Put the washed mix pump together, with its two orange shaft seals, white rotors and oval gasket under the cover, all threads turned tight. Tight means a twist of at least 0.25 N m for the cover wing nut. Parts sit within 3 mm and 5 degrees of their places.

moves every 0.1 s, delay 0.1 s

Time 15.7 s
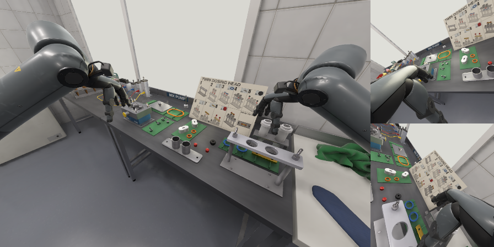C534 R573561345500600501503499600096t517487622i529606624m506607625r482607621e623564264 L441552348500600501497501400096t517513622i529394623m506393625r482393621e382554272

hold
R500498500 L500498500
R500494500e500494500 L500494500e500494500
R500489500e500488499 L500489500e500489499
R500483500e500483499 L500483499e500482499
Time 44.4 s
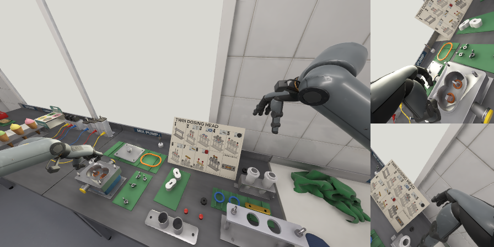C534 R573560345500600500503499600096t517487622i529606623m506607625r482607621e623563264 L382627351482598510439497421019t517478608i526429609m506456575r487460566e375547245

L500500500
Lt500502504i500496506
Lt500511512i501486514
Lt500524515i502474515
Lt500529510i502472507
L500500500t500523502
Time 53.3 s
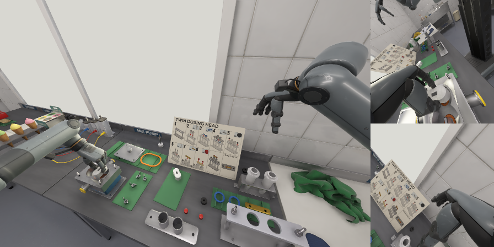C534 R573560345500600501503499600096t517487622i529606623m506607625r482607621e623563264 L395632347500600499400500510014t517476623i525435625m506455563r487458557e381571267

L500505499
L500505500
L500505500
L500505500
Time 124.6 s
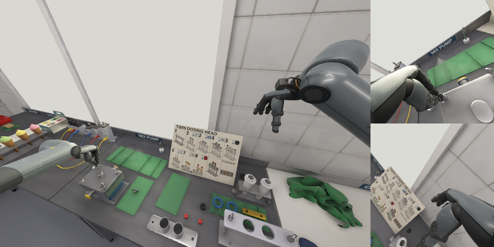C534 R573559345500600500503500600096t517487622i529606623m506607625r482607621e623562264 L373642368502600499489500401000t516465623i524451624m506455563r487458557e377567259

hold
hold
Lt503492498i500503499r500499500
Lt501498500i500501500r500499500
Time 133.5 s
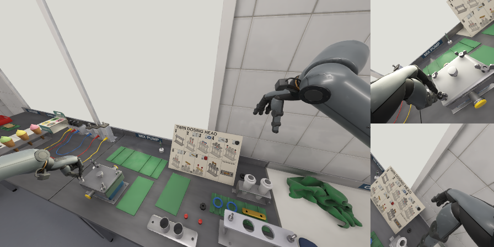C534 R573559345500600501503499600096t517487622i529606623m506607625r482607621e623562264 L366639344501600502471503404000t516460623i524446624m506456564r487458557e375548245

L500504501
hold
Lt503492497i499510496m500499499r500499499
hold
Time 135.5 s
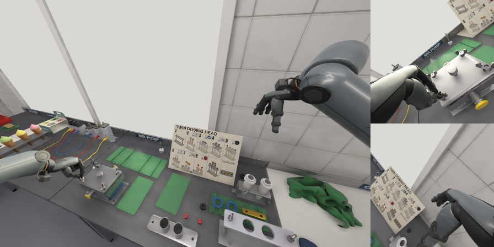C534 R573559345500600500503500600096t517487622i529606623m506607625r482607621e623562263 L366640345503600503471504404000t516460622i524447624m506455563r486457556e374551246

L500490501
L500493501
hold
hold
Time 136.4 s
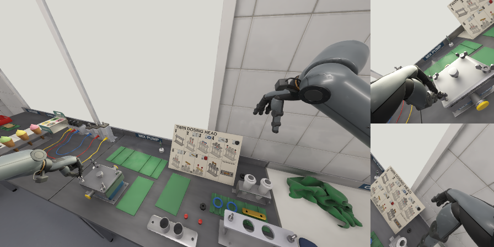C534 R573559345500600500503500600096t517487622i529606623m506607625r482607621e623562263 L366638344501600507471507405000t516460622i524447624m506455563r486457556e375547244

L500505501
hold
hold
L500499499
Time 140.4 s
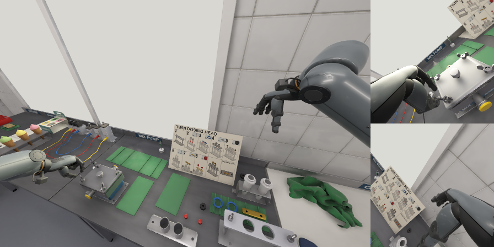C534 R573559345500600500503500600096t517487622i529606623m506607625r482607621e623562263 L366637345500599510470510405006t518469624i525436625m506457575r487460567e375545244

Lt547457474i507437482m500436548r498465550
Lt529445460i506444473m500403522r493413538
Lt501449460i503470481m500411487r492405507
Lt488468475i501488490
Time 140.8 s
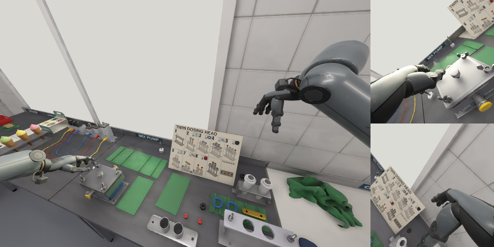C534 R573559345500600500503500600096t517487622i529606623m506607625r482607621e623562263 L366637345500599510470510405031t571412585i532365604m506364616r481383616e375545244

Lt491489492i501495496m500490492r498477485
Lt497502503i499511510m500514510
Lt495516510i495543526m500557521r503528515
Lt486529512i492575525m500592493r507578510
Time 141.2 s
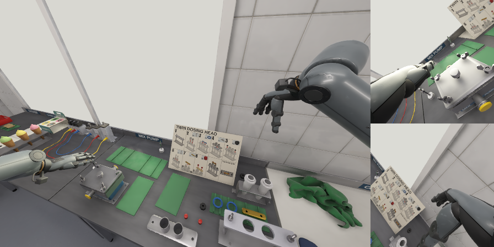C534 R573559345500600500503500600096t517487622i529606623m506607625r482607621e623562264 L366637345500599510470510405021t561402578i532368608m506362614r479361602e375545244

Lt474541506i493573511m500583459r508593472
Lt470540497i496546499r505564453
Lt478528496m500511475r501522459
Lt488513495i500504498m500502493
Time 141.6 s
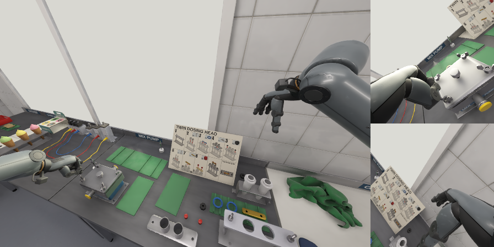C534 R573559345500600500503500600096t517487622i529606623m506607625r482607621e623562263 L366637345500599510470510405000t535446587i524453624m506455582r487459578e375545244

Lt490505493i500498501m500500495r500500493
L498501499499500500500t490506496m500500496
L494504496495500500500t491504494
L490507493493500499500t492505496
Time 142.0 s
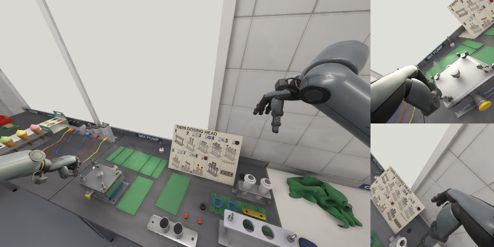C534 R573559345500600500503500600096t517487622i529606623m506607625r482607621e623562264 L366637344500600509470508405000t535453587i523464619m506456575r487460567e375545244

L490509493493499499500t492505494i501489504
L493512495495499500500t492506496
L497514497t493506494i501488505
L501513502i501486506
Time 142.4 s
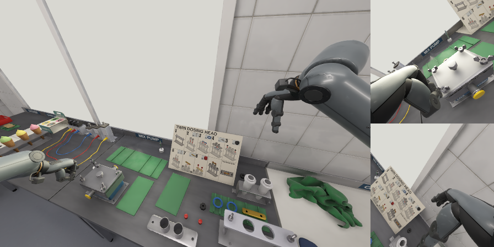C534 R573559345500600500503500600096t517487622i529606623m506607625r482607621e623562263 L362642342500600500471500404000t534455586i522465618m506456575r487460567e374550245

L504507510t494506495
L509502516t494506495i501485506
L516500513t495506495
L521500504
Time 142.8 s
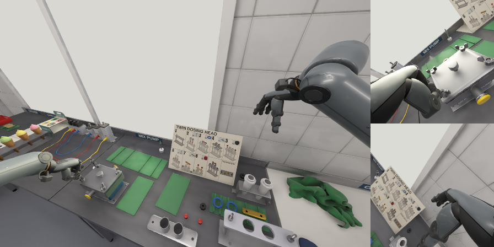C534 R573559345501600501503499600096t517487622i529606623m506607625r482607621e623562263 L365644346500600500471500404000t535456585i522465618m506456575r487460567e374554247

L522500493i501484507
L516500483t495505495i501482507
L504500478i501483507
L492500480i501484506
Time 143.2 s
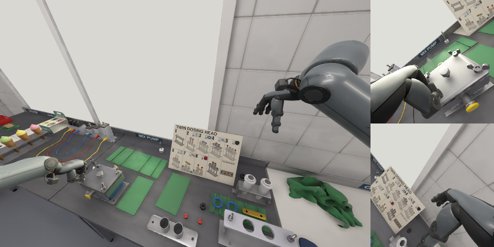C534 R573559345500600500503500600096t517487622i529606623m506607625r482607621e623562264 L372644342500600500471500404000t535457585i522466618m506456575r487460567e374550245

L482500487t495504496
L478500496t495505495
L480500508
L487501516
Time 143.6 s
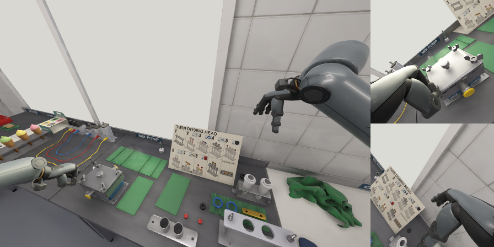C534 R573559345500600501503499600096t517487622i529606623m506607625r482607621e623562264 L364644338500600500471500404000t535457585i522465618m506456575r487460567e375547244

L498500522
L508500521
L517500513t495504496
L521500503t495505495
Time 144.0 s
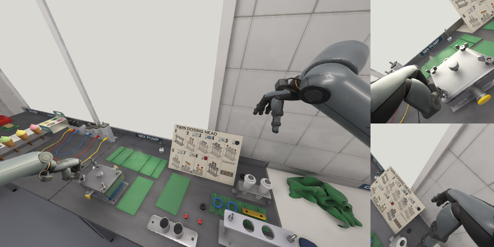C534 R573559345500600500503500600096t517487622i529606623m506607625r482607621e623562263 L365645346500600500471500404000t535457585i522465618m506456575r487460567e374555247

L520500491
L517500483i501483507
L508500478i502482507
L501501476i502480508
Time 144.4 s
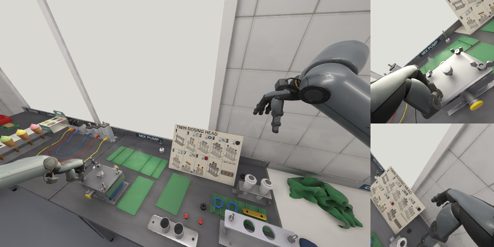C534 R573559345501600500503500600096t517487622i529606623m506607625r482607621e624562263 L371644343499600501471501404000t535457584i522465618m506456575r487460567e375551245

L487498484t495504496i501482507
L479499495t495505495i501484507
L478501508i501485506
L484503516t496504496e499516509
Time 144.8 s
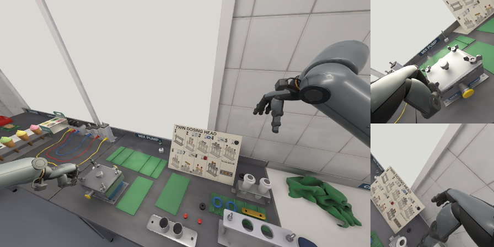C534 R573559345500600501503499600096t517487622i529606623m506607625r482607621e623562264 L364645339500600500471500404000t535457585i522468617m506456575r487460567e374549244

L496501522i501483507
L508499521t498502498i501490504
L518500514t498500498i501490504
L523501505t497500498
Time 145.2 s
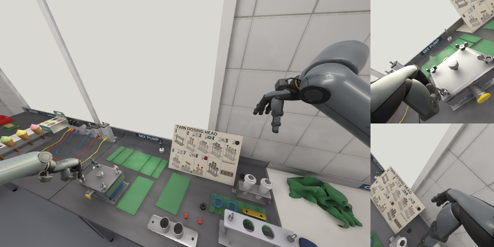C534 R573559345501600501503499600096t517487622i529606623m506607625r482607621e623562264 L364645346500600500471500404000t531459581i523453623m506456575r487460567e374554248

L522501493t497499499
L516500483i500499500
L506500477t498498499i500502500
L495499478t498498499i500504499
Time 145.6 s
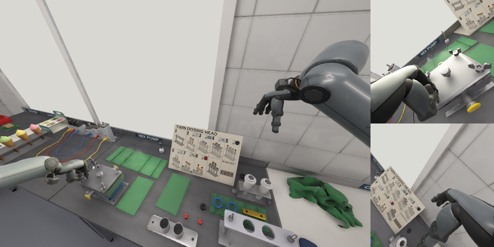C534 R573559345501600500503500600096t517487622i529606623m506607625r482607621e623562263 L372645342500600500471500404000t528459581i524445626m506456575r487460567e375550246

L484499485t497498499i499507498
L478501495
L477501507i499508497
L477500516i499507497
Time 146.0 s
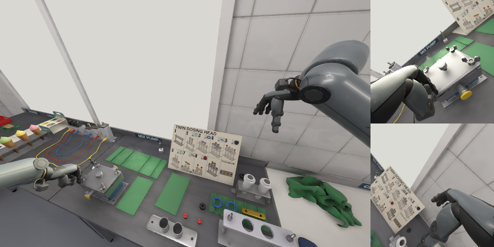C534 R573560345500600501503499600096t517487622i529606623m506607625r482607621e622562264 L365645338500600500471500404000t525457581i524450625m506456575r487460567e374547244

R496500502 L490501521t499499500
R498500502 L504502522
R501500501 L517501517i500499501
L523501508i500497502
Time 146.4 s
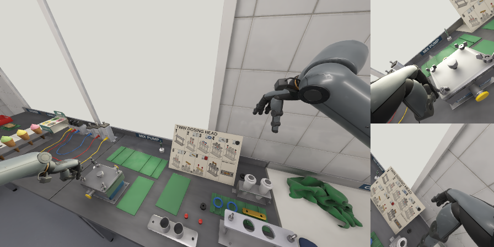C534 R573559345501600501503499600096t517487622i529606623m506607625r482607621e623562264 L365645346500600500471500404000t524456581i523459621m506456575r487460567e375554248

L523501495i500496502
R502500499 L520501485i500497501
L510502479i500498500
L498502478499501500500i500499500
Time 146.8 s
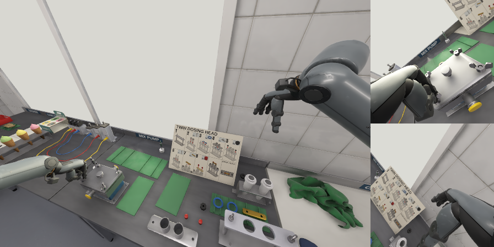C534 R573559345501600500503500600096t517487622i529606623m506607625r482607621e623562263 L372645343500600500471500404000t523457581i523453624m506456575r487460567e375550246

R500500499 L484500483i500501499
L477500493
R497499500 L476501504
R497499501 L482501514
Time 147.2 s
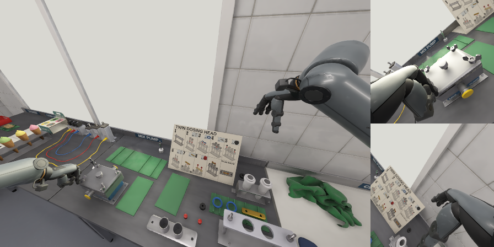C534 R573559345500600501502499600096t517487622i529606623m506607625r482607621e623562264 L364645339500600500470500405000t523457581i523453624m506456575r487460567e374549245

L494500521500499500500
L504497521
R502501500 L506489514
L504483507
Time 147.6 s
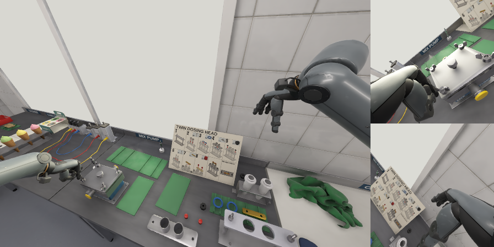C534 R573559345501600501503499600096t517487622i529606623m506607625r482607621e623562264 L364645345500600499471499404000t523457581i523454623m506456575r487460567e374554247

L502481504i500498500
L502484505i500498501
L504491510
L506496517i500499500
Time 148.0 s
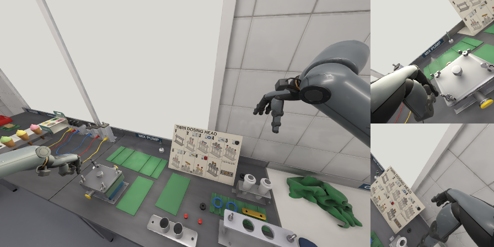C534 R573559345500600501503499600096t517487622i529606623m506607625r482607621e623562264 L365637348500600500471500404000t523456581i524452624m506456575r487460567e374551248

L508499525i500501500e502513515
R500500501 L511500531
L513499535
L512499533
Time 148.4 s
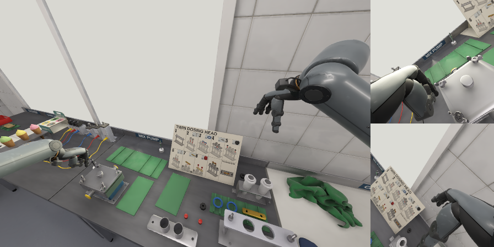C534 R573559345501600501503499600096t517487622i529606623m506607625r482607621e623562263 L368637359500600499471499404000t524456581i523453624m506456575r487460567e375556253

L509500525
L506500516
L502500507
hold
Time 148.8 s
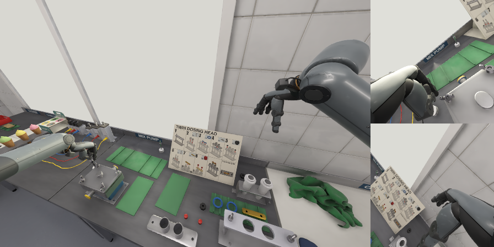C534 R573559345501600500503500600096t517487622i529606623m506607625r482607621e623562263 L372637369500600499471499404000t524456581i523453624m506456575r487460567e378563261

hold
hold
L497503492
L494506484501501500500
